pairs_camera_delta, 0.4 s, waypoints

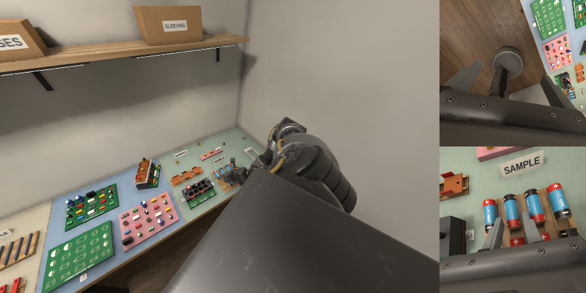R 37 172 934, -38 10 92, 84 -37 39, 35. L -470 237 111, 0 72 69, 14 -69 71, 110. Base. Head -52 44. Camera 807, 0 -72 -69

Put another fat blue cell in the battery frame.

R: position x=+0 y=+6 z=+5 rotation rx=-0.3 ry=-0.3 rz=+0.0 grip=-35 | L: position x=+0 y=+1 z=+0 rotation rx=+0.0 ry=+0.6 rz=+0.5
